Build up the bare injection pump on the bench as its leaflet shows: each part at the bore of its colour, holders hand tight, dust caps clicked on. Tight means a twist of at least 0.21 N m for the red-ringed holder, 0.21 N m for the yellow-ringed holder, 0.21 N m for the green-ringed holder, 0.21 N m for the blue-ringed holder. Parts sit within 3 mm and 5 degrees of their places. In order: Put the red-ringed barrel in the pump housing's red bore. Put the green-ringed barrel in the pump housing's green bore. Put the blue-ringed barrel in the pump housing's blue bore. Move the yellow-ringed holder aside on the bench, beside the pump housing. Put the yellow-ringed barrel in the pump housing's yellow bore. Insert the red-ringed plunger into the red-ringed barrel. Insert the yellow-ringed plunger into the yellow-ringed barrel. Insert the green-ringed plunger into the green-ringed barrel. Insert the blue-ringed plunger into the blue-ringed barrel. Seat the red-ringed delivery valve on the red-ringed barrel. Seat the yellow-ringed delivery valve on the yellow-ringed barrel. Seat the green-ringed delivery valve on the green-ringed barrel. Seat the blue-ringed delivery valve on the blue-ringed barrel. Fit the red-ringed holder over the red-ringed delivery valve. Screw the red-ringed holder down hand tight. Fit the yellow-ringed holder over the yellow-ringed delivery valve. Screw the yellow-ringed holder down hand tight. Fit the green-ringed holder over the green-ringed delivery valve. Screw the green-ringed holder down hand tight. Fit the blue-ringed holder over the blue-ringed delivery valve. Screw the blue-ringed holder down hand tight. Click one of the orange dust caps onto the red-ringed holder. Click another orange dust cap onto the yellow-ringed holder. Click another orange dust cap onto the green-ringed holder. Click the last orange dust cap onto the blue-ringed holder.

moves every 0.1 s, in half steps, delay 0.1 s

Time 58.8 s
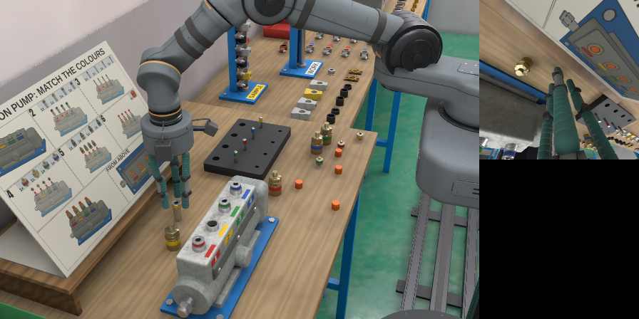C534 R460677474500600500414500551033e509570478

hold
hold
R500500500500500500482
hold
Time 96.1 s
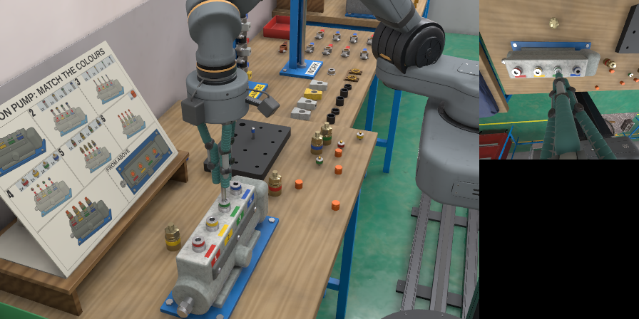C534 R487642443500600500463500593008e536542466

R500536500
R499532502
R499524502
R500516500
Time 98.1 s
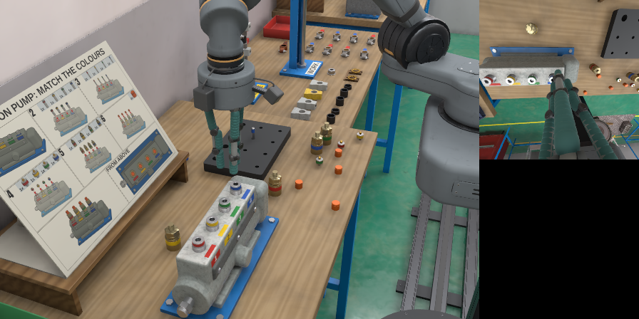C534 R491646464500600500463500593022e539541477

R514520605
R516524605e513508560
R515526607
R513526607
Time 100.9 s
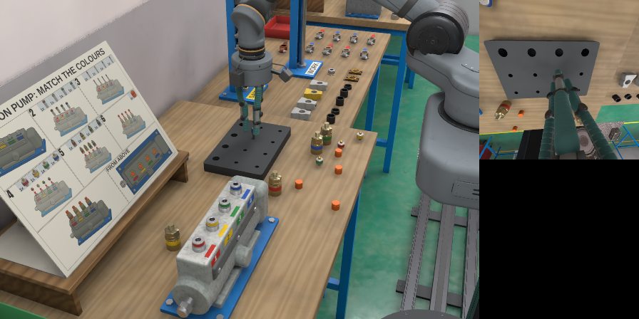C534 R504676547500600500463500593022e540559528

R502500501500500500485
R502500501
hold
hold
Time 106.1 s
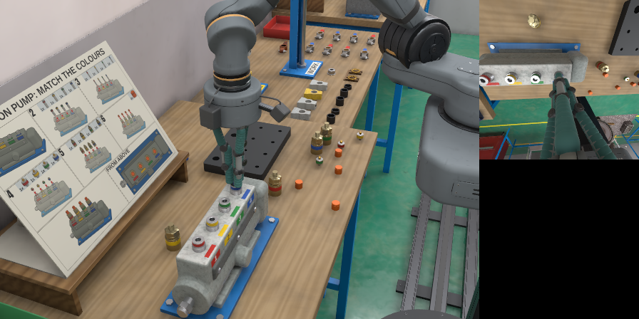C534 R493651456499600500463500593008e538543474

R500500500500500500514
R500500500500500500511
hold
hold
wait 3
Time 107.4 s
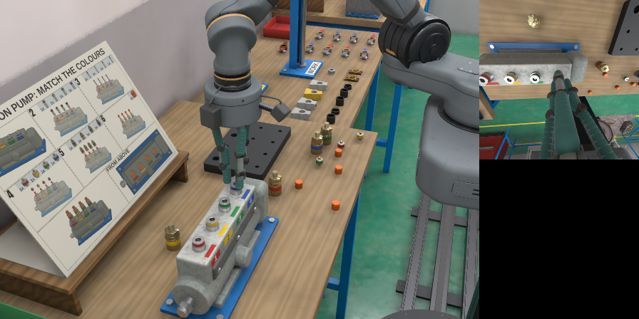C534 R494650457499600500463500593024e541541476

R560504576500490500500
R567514585500488500500
R567516587501488498500
R565518587501490498500
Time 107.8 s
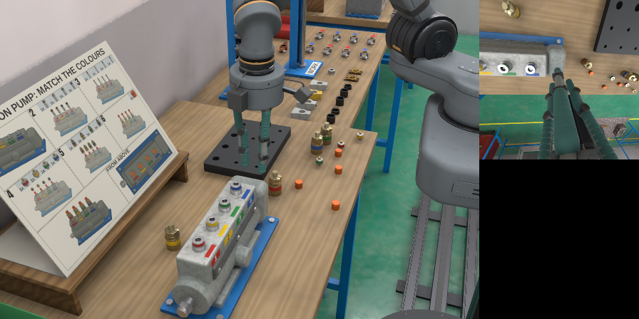C534 R507651474499600500456499590030e551536487

R565520587501488498500
R567522585501488498500
R565522585501488498500
R565522585501488498500
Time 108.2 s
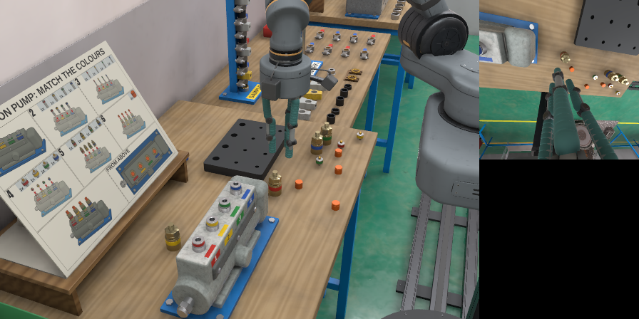C534 R522655492499600500448500586030e560535497

R565522587501488498500
R565522587500490500500e535506551
R565524587500490500500e539506552
R565524585503488499500e536510549
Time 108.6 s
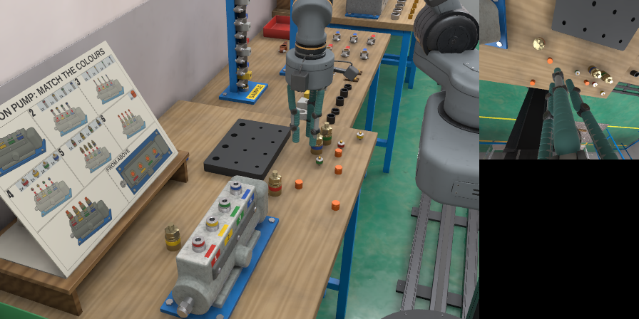C534 R536660510499600499441500581030e568535508

R564524584503488499500e538512549
R564524584501488498500e534514554
R562522581500488500500e531514556
R555520573502490501500e528512548
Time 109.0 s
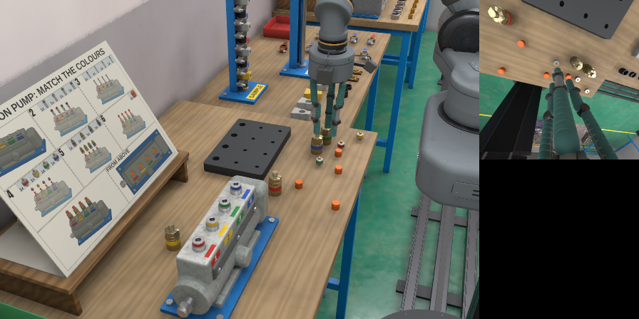C534 R551666528500600499434501575030e576539520

R546516561503492499500e529514538
R533512546e520510528
R523508530
R509504516
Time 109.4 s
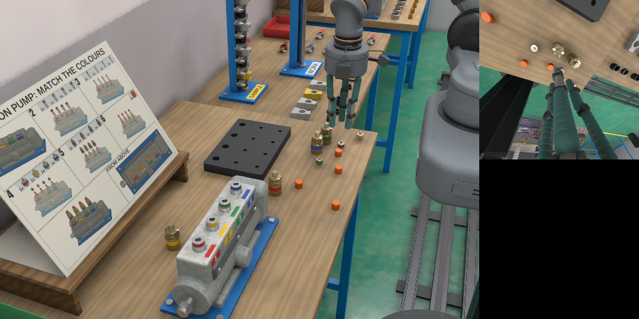C534 R560669540500600499431500572030e580541527

R502500505
hold
hold
R500524500
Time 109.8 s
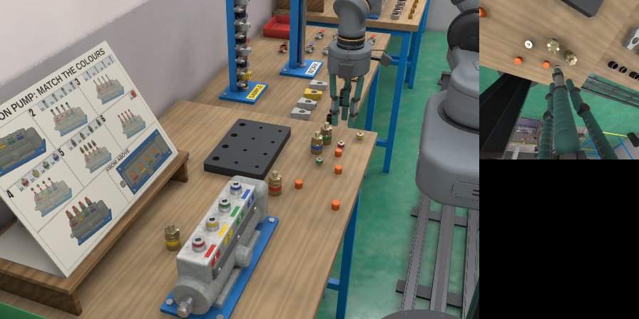C534 R561669541500600500431500572030e581541527

R500548500
R500558500
R498556499
R500548500
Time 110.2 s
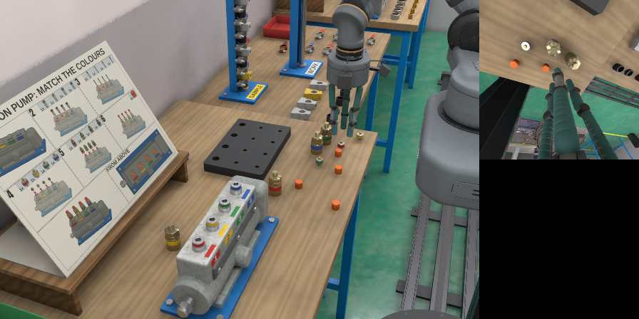C534 R561678541500600500431500572030e575547531

R500536500
R500520500
R500510500
hold
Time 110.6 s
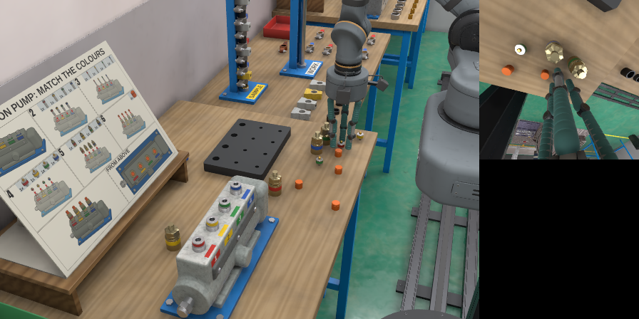C534 R561686541500600500431500572030e570554534

hold
R500500500500500500482
hold
hold
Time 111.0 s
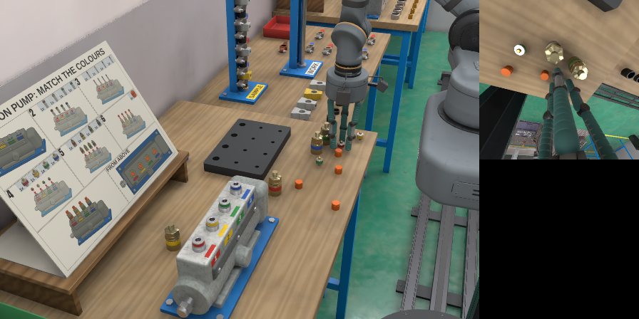C534 R561686541500600500431500572029e570554534

hold
hold
hold
hold
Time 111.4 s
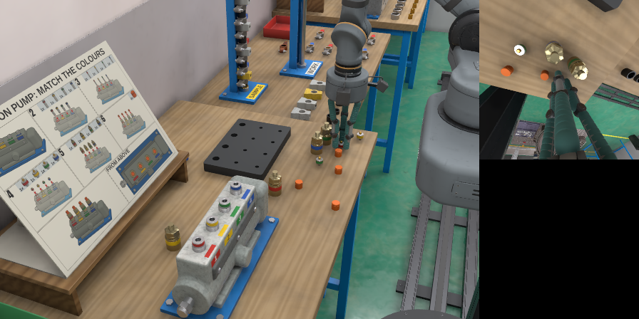C534 R561686541500600500431500572017e570554534

hold
R496472492e528478476
R490444481500502500500e538458458
R476430460500504500500e523446447
R461432437500506500500e503446437
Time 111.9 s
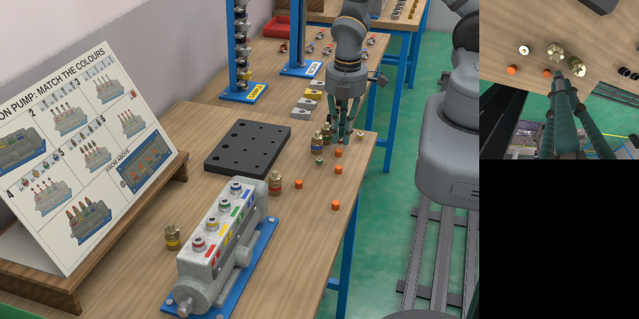C534 R560680540500600500431500572017e575550530

R450442425498506499500
R447450417498508499500
R446456413498508499500
R445460410498506499500
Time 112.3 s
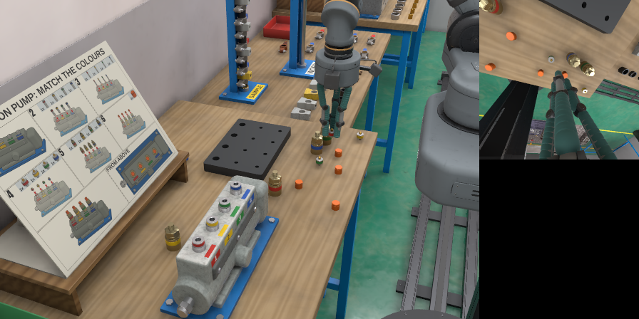C534 R550667525500600501435499576017e574539516

R442464412498506499500
R442468412498508499500
R443470410497508501500
R441472409497506501500
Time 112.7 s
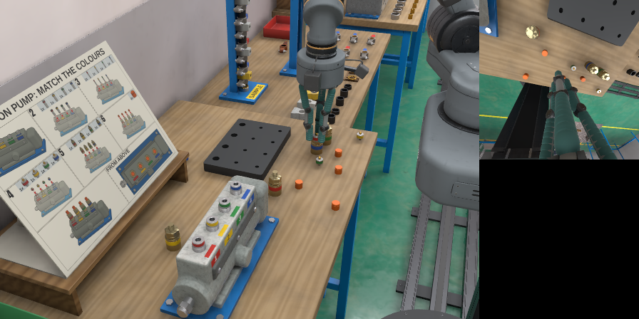C534 R536658504500600501440500580017e569535502

R443474410498506499500
R441476409500508500500
R441476409499508502500
R441478409497506501500
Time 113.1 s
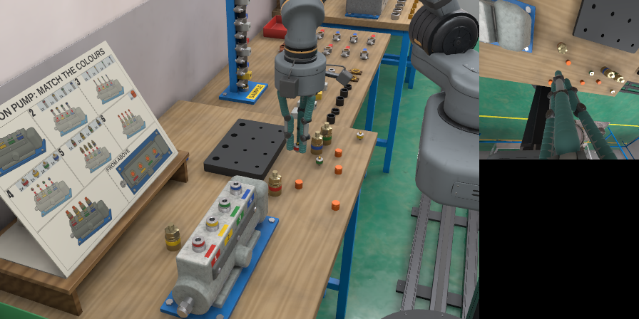C534 R524653487500600501444500583017e563535494

R442480412497506501500
R440482411500508500500
R439482408500508500500
R440484407499506502500e459524449
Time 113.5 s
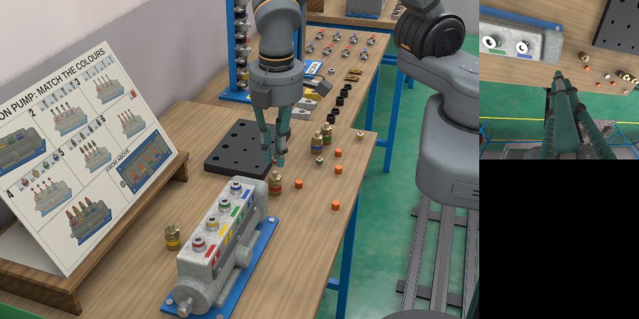C534 R511648468501600500448500586017e554537484

R441486409499506502500
R443488410499508502500
R439490408499508502500
R438492406499506502500
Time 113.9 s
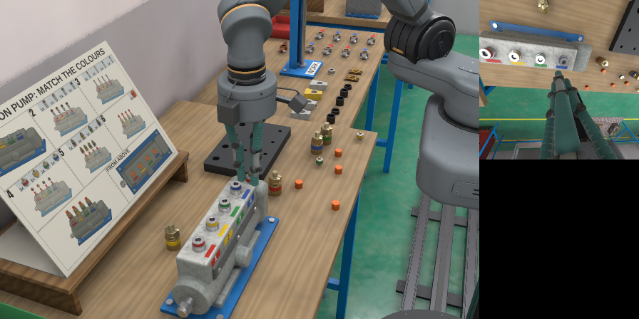C534 R496645445501600500454500589017e540544468

R441496409499506502500
R444498412499506502500
R449504423499506504500
R456508433499504504500
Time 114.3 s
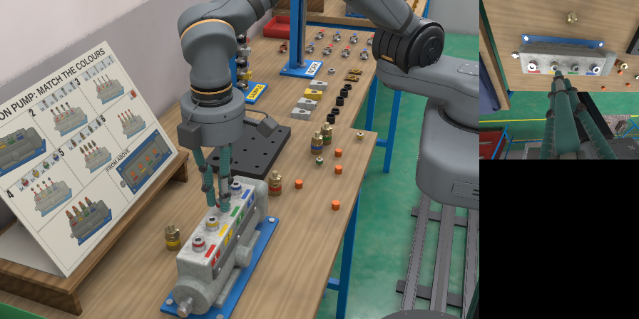C534 R485644428501600501458500591017e531549457

R468510453
R479510469
R488506485
R498502495
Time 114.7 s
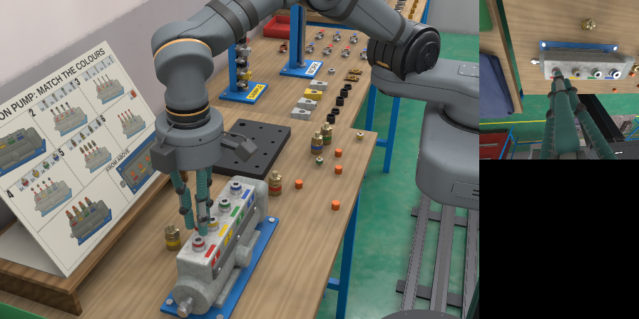C534 R477646417500600500459500591017e525555447

R500500500
hold
hold
R500508500
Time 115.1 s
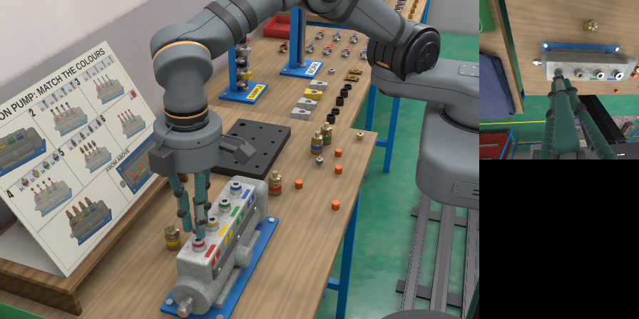C534 R477646417500600500460500591017e525555448

R502516501
R502520501
R500518500
R500512500
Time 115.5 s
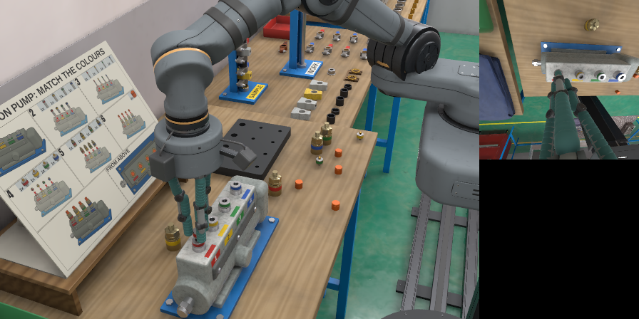C534 R477649417500600500460500591017e524556447

R500508500
hold
hold
R500502500501500498514
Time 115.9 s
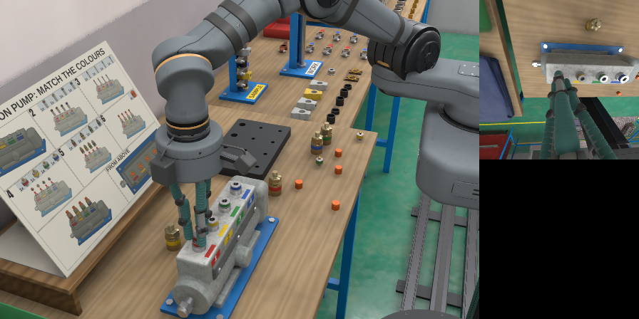C534 R477651417499600500459500591017e524557447

R500502500500500500511
R500502500500500500500
hold
hold
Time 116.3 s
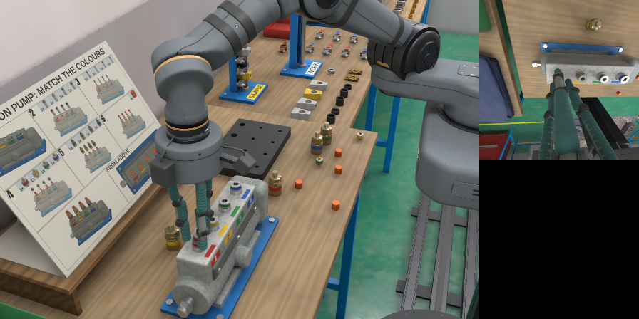C534 R477651417500600500459500591028e524557447

hold
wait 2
R504480506
R511464517500500500503
R531466545
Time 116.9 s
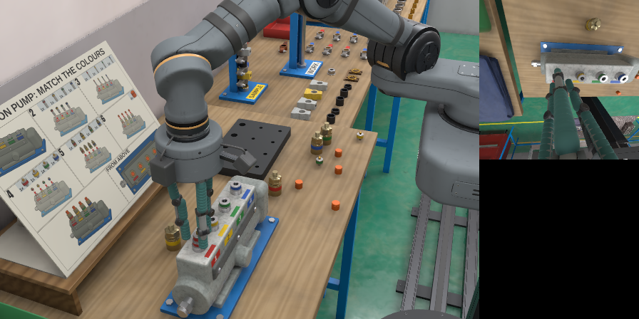C534 R477650417500600500459500591028e524556448

R551480573
R562490590
R565498593
R563504590
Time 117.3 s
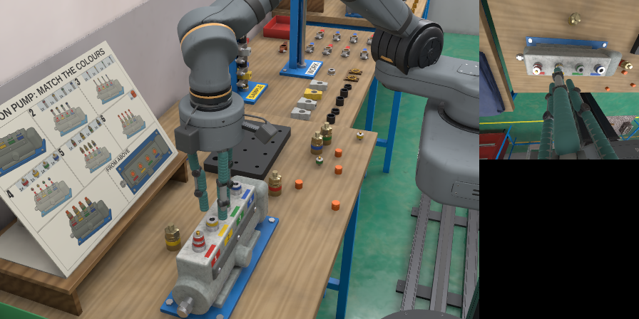C534 R487645431499600500459500591031e534547459

R564508588e553476566
R563510590
R565510591
R563510590
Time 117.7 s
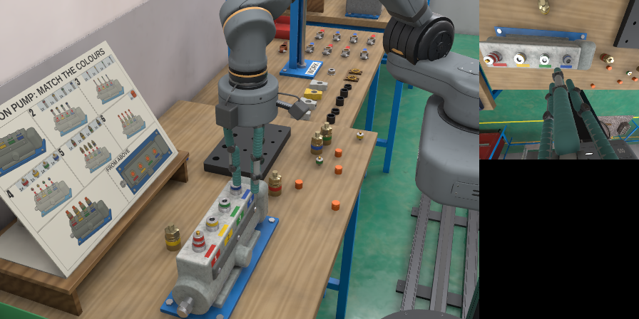C534 R503646452499600500459500591031e549539477

R563512590
R563514590
R563514590
R562514590
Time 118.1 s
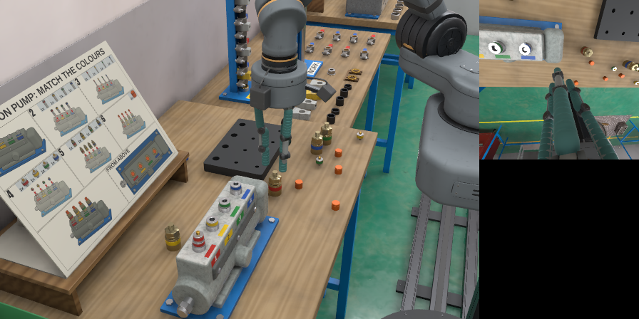C534 R515649469499600500459500591031e558536486

R562516590
R563516590
R563516590
R564516588
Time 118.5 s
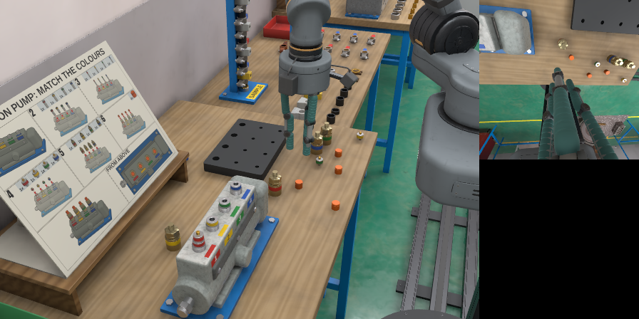C534 R531652491499600499459500591031e571533498

R564518588
R563520590
R562520590e540506544
R562520590e542512544
